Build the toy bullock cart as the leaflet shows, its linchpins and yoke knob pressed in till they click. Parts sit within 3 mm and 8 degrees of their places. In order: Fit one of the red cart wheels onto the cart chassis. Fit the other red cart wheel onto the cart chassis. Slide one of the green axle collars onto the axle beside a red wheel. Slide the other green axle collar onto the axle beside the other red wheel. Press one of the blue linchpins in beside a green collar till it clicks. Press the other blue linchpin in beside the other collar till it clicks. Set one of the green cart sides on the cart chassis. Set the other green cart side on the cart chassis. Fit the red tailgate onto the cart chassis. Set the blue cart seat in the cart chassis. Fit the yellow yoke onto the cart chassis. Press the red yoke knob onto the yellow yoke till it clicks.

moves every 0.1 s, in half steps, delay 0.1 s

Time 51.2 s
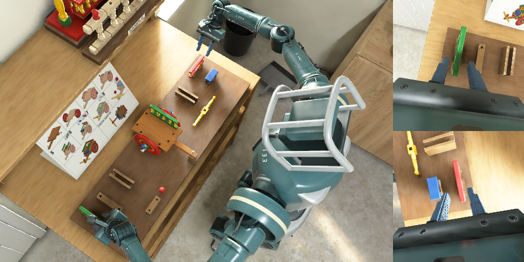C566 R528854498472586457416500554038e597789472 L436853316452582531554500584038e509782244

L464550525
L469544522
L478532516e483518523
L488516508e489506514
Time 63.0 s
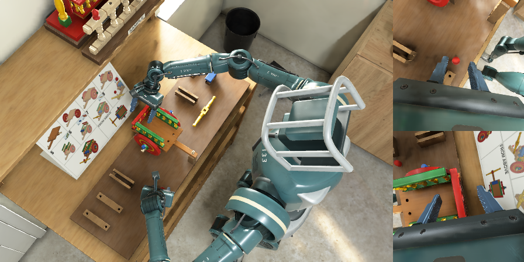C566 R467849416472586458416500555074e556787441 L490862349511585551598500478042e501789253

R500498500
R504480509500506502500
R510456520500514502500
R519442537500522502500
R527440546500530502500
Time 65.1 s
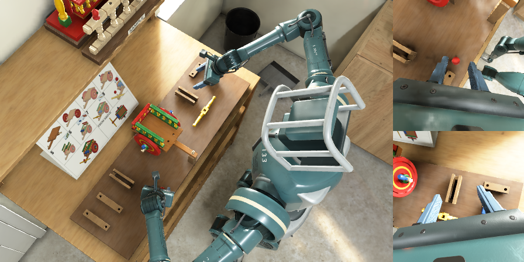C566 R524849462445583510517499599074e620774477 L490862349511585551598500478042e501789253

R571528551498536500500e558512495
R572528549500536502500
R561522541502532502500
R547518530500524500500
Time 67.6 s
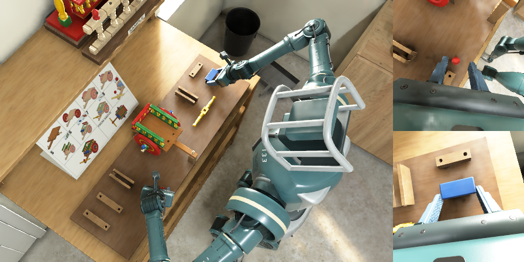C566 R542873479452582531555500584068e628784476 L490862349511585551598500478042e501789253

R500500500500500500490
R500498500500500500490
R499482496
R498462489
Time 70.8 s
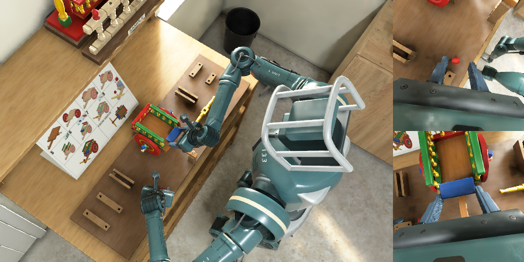C566 R502848396452582531554500584067e559789446 L490862349511585551598500478042e501789253

R495520503500500500500
R500520500
R500520500e498500498
R500514500e498500498
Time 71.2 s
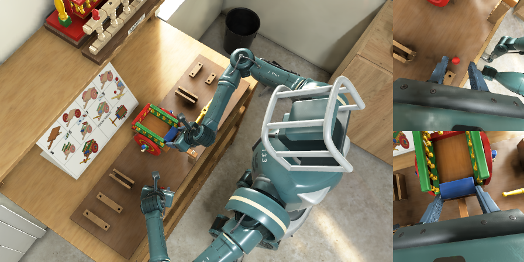C566 R500852397452582531555500584067e560791445 L490862349511585551598500478042e501789253

hold
hold
hold
R500500500500500500500
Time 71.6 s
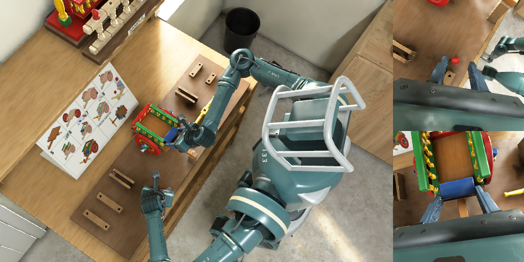C566 R500853397452582531555500584067e559791445 L490862349511585551598500478042e501789253

hold
hold
hold
R500500500500500500515
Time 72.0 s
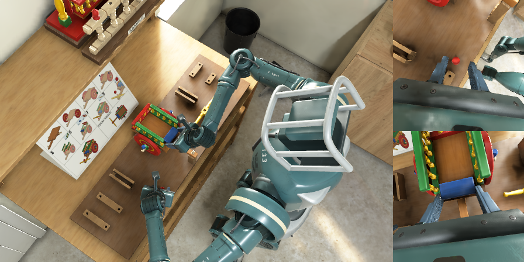C566 R500853397452582531555500584067e559791445 L490862349511585551598500478042e501789253

hold
hold
hold
R502498500
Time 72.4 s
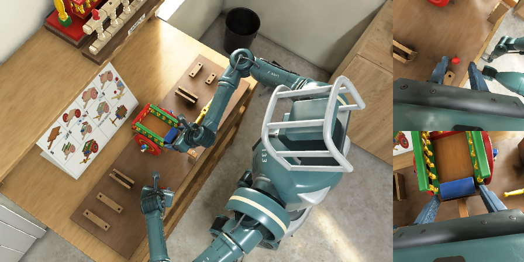C566 R500853397452582531555500584082e559791445 L490862349511585551598500478042e501789253

R511486498500494498500
R520474500500486498500
R527478516500474500500
R532490531498466500500
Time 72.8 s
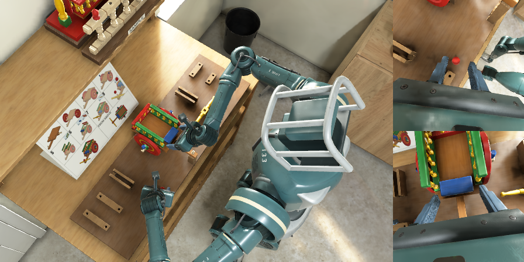C566 R502850397451582529550500586082e561789447 L490862349511585551598500478042e501789253

R532500541500464500500
R532508543500464500500
R530510543500464500500
R530512545500464500500e574480550
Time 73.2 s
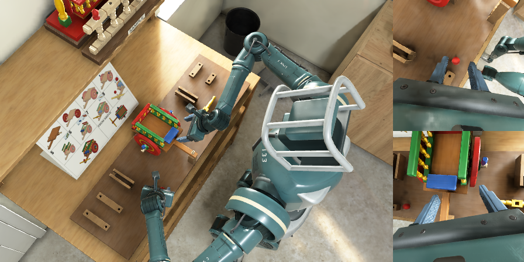C566 R509849405445582514525500597082e574785461 L490862349511585551598500478042e501789253

R528512544500462500500e571476541
R528514542500462498500
R530514543500464498500
R530514545500464500500
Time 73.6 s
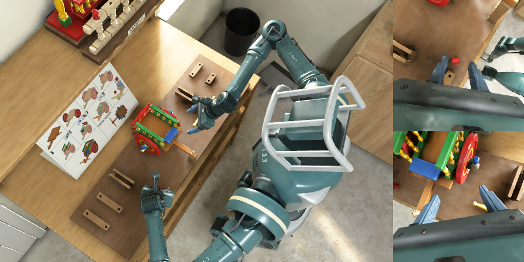C566 R516852414443582498497500600082e590780471 L490862349511585551598500478042e501789253

R530516545500464500500
R528518544500462500500
R528518542500462498500e547480510 Le500500500
R530516543500464498500e544488507 Le500500500
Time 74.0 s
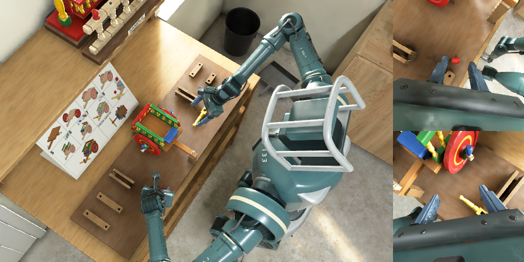C566 R522855424446582482469500595082e604775475 L490862349511585551598500478042e501789253

R529514540500466500500e530480504 Le500500500
R525512538500468500500e524482503
R525514538502468500500e536512505
R529516540502464500500e542530506
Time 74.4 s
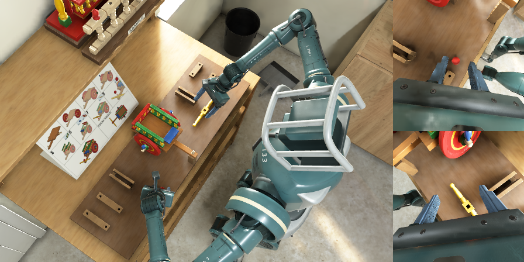C566 R528858433452582469446500584082e611772477 L490862349511585551598500478042e501789253

R532518543500462500500e538534502
R530516541500462500500
R529514540500464500500
R527514536500468500500
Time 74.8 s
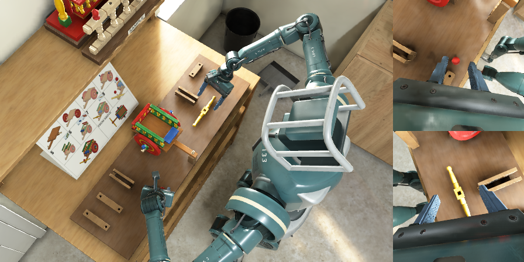C566 R535862443461582458426500567082e620779477 L490862349511585551598500478042e501789253

R521510527500476500500
R510504512
hold
hold
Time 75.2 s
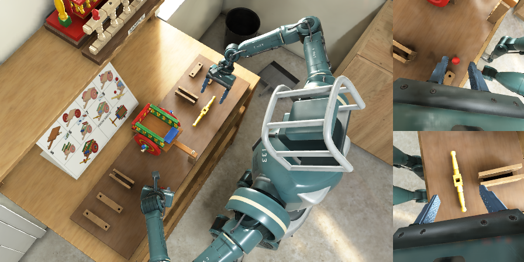C566 R539864449469582452415500553082e621782477 L490862349511585551598500478042e501789253

R496512491500500500460
R489524484
R487528481
R487526481
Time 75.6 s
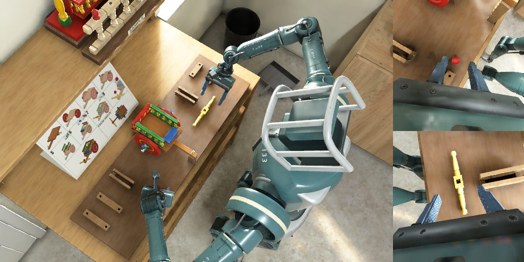C566 R538866447469582452415500553071e619783477 L490862349511585551598500478042e501789253

R489526482
R487526481
R487528483
R487528483
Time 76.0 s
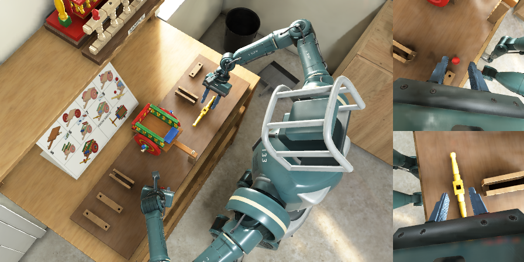C566 R535872442469582452415500553042e614786476 L490862349511585551598500478042e501789253

R489526482
R491522484
R494514491500502500500
hold
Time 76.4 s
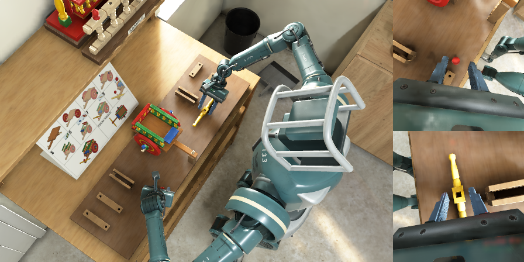C566 R533878439469582452415500553042e610789475 L490862349511585551598500478042e501789253

hold
hold
hold
R500500500500500500460
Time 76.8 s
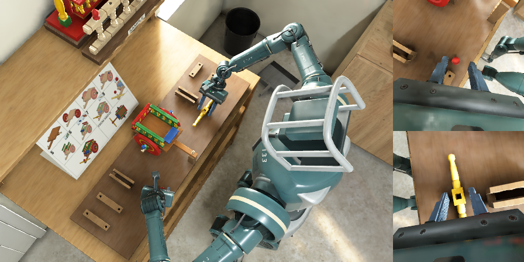C566 R532879438469582452416500554042e609790475 L490862349511585551598500478042e501789253

R500500500500500500460
R500500500500500500460
R500500500500500500467
hold
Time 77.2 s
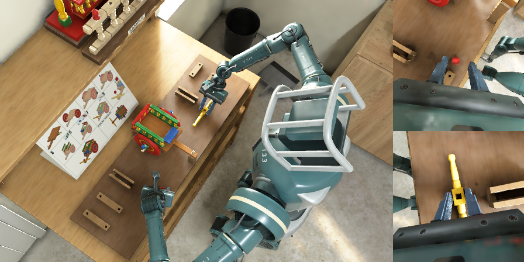C566 R532879438469582452416500554023e609790475 L490862349511585551598500478042e501789253

hold
R500498500
R499480494
R499458485e505470505
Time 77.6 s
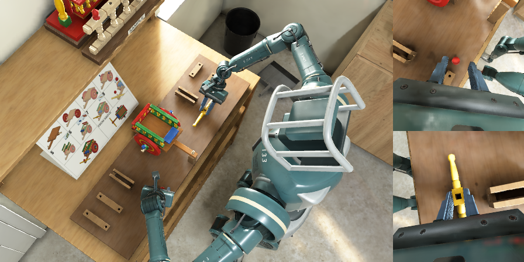C566 R532879438469582452416500554021e609790475 L490862349511585551598500478042e501789253

R498440469e499454506
R495428452e495448505
R493424442e495452503
R493426433
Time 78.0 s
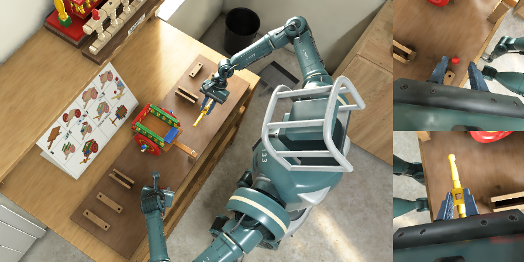C566 R532866432469582452416500554021e609781476 L490862349511585551598500478042e501790253

R493436425
R492448419
R489462412
R490478406
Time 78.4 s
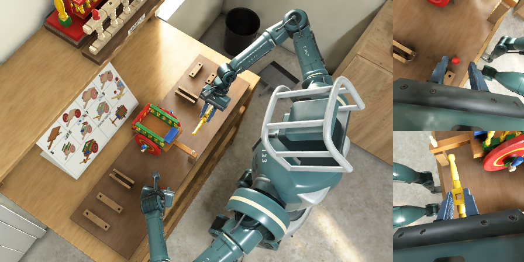C566 R530852415469582452416500554021e604771475 L490862349511585551598500478042e501790253

R491490404e433490478
R492498411e435504477
R494504427e444508476
R496506448e459506481
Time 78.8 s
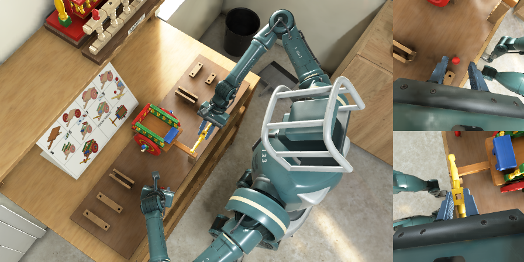C566 R528849395470582452416500554021e590768470 L490862349511585551598500478042e501789253

R498504471e478506489
R498502489e494502499
hold
hold
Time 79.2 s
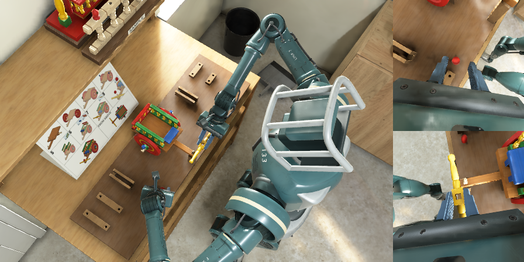C566 R528850388469582452416500554021e584769467 L490862349511585551598500478042e501789253

R480500490 L499518504
R462502478500502500500 L500540510
R458506475 L501556515
R465510481 L501560515
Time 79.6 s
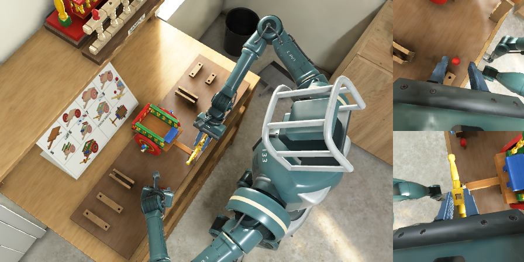C566 R524850385469582452416501554021e580770465 L490866350511586551598500478042e500791255

R482514490 L504550513
R495516497e491506494 L502536509
R500518500e495504497 L501518504
R500518502 L500506500
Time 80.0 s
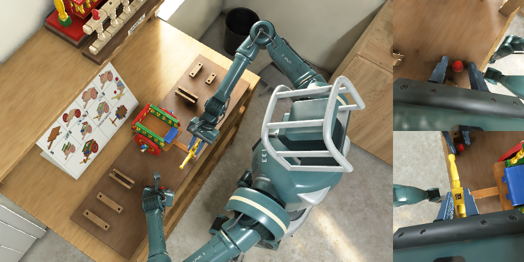C566 R519853382469582452416501555021e575772462 L490877353511585551598500478042e498797259

R502518500
R502520500
R500524500
R500518500
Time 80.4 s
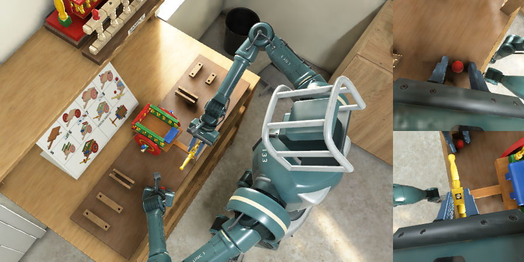C566 R519857383469582452416500555021e574774462 L490878353511586551598500478042e498798259

hold
hold
hold
hold
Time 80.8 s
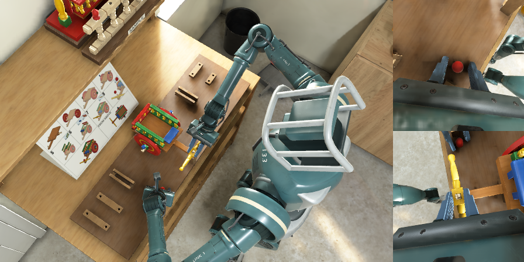C566 R519859383469582452416500555021e574776462 L490878353511586551598500478042e498798259

hold
R500500500500500500500
hold
hold
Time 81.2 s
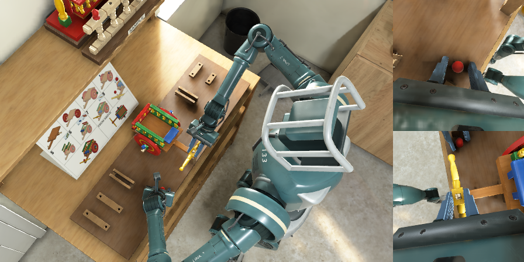C566 R519859383469582452416500555021e574776462 L490878353511585551598500478042e498798259

hold
R500500500500500500525 L500500500500500500460
L500500500500500500460
L500500500500500500464
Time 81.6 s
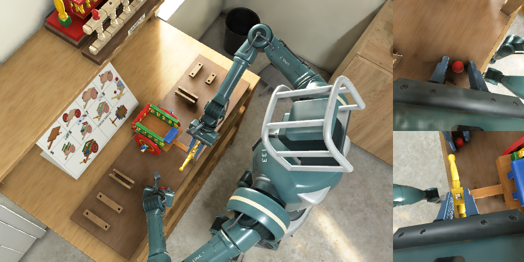C566 R519859382469582452416500555024e574776462 L490878353511585551598500478036e498798259

hold
hold
hold
R502496502 L502496500
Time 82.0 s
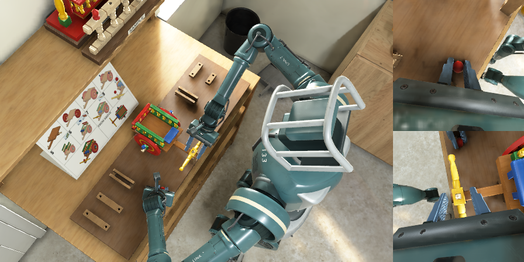C566 R519859383469582452416500555046e574776462 L490878353511585551598500478022e498798259

R509480514502502500500 L505472503
R518466530502504500500 L511446508
R528462553500508500500 L522424515
R536472573500510500500e576472540 L532412523
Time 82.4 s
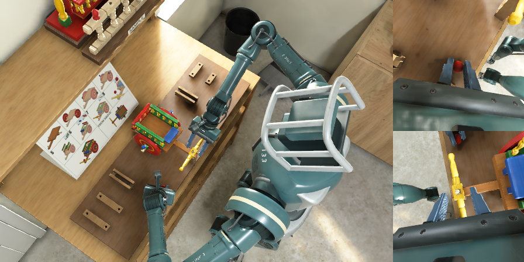C566 R521855386468582453417500556046e578773464 L491872354511586551598500478021e499795258

R540488586500512500500e584484537 L540416533
R539504590500512500500e596510538 L548424544
R537514591500510498500e598522532 L558442557
R534516584500510498500 L564460566
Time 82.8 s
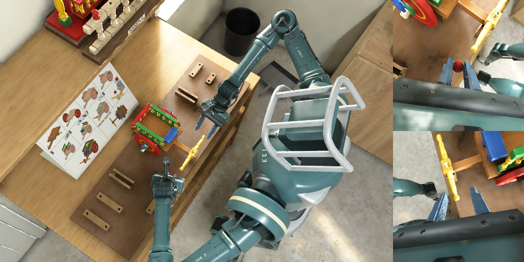C566 R529851404463582456422499563046e597770473 L500853361511586550598500478021e497792259

R526512564500508500500e573518515 L566476568
R518510542500506500500e553520509 L560486565502500498500
R508506522 L549494553
R501502506 L534500535
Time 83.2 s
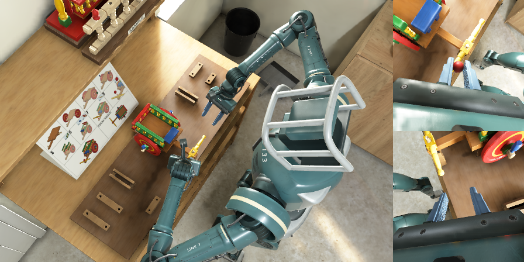C566 R535854418461582458426500568046e613775477 L514847375511585551598500478021e490798274

L517500518
hold
hold
L500500502
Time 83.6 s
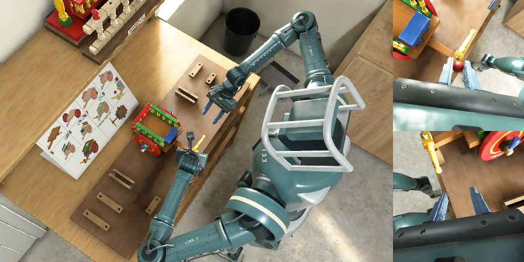C566 R535854419461582458427500568046e614775477 L518847380511585551598500478021e489801281

L501504515
L505508527
L505514526e494504531
L505518517500500502500e497506524
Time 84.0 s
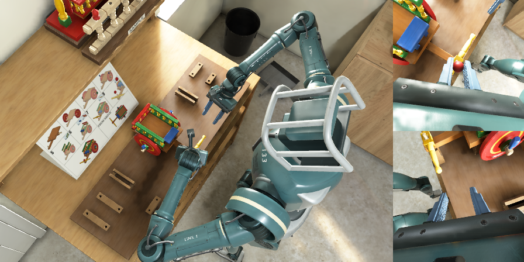C566 R535854419461582458427500568046e614775477 L519848384512585551598500478021e488802284

L500516510
L500516502
L500514500
L500514500
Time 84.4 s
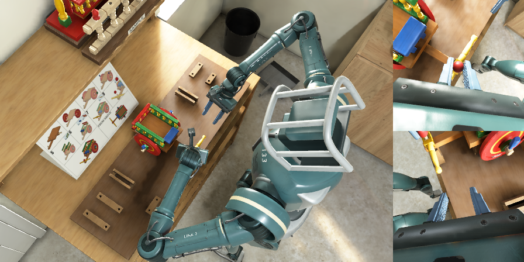C566 R535854419461582458427500568046e614775477 L519852386511585551598501478021e488804287

L500510500
hold
hold
L500506500
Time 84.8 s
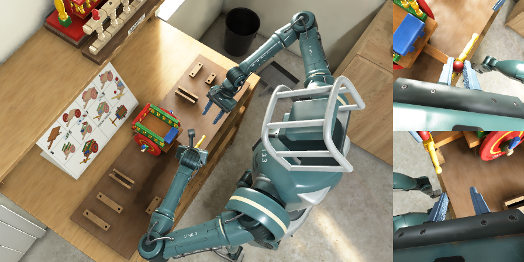C566 R535854419461582458427500568046e614775477 L519853386511585551598501478021e488805287

L500514500
L500520500
L500526500
L500524498
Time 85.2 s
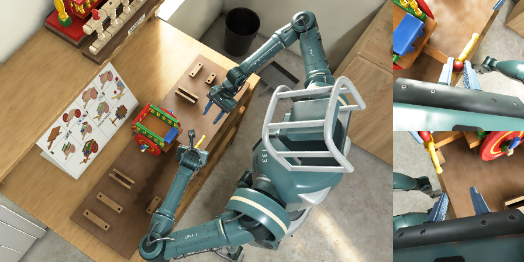C566 R535854419461582458427500568046e614775477 L519854386511585552598501478022e489805287

hold
L498516498
L498512498
L498508498
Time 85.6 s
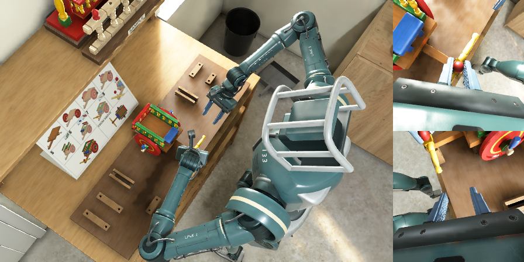C566 R535854419461582458427500568046e614775477 L519854386511585552598501478021e489806286

L498502500
hold
hold
L500502500498500500525
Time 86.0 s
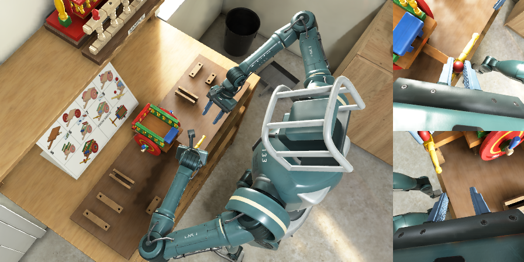C566 R535854419461582458427500568046e614775477 L519854386511585551598501478021e489806287

hold
hold
L500500500
hold
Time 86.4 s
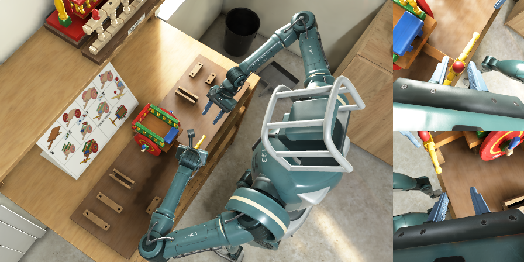C566 R535854419461582458427500568046e614775477 L519855386511586551598500478044e489806287

hold
L500498500
L497482493
L495462483
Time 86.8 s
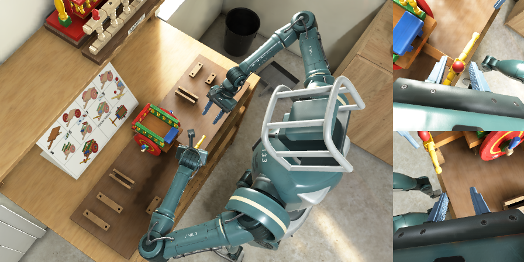C566 R535854419461582458427500568046e614775477 L519854386511586550598500478046e489806287

L495442476
L493428472
L491420472
L493424474
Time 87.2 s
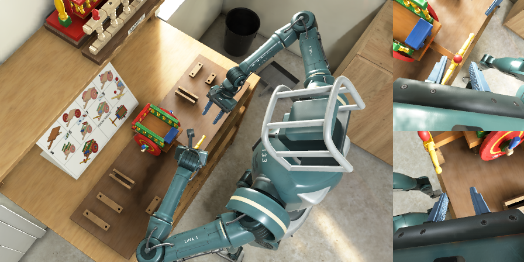C566 R535854419461582458427500568046e614775477 L518840380511585551598500478046e488799282

L496440481
L497456485e498470489
L498476491
L498492498500498500500
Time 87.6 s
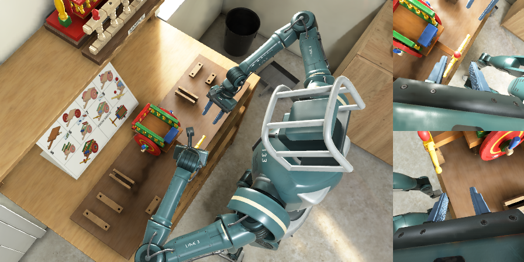C566 R535854419461582458427500568046e614775477 L517828376511586551598501478046e487791278

hold
hold
hold
hold
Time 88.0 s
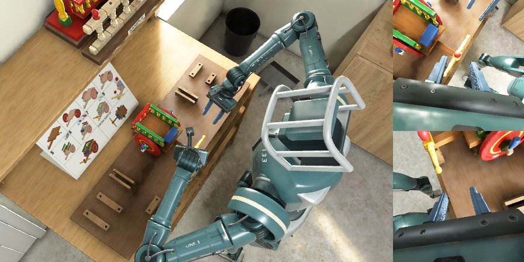C566 R535854419461582458427500568046e614775477 L517828376511586551598500479046e487791278

hold
hold
hold
hold
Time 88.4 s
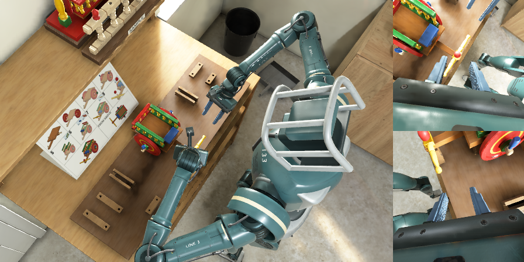C566 R535854419461582458427500568046e614775477 L517828376511586551598500479046e487791278

hold
hold
hold
hold
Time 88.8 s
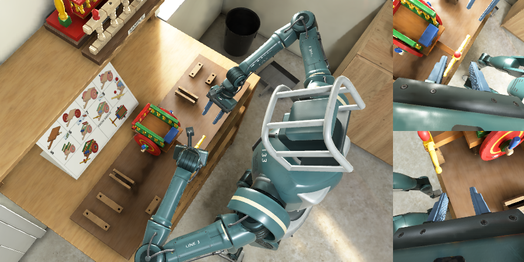C566 R535854419461582458427500568046e614775477 L517828376511586551598500479046e487791278

done
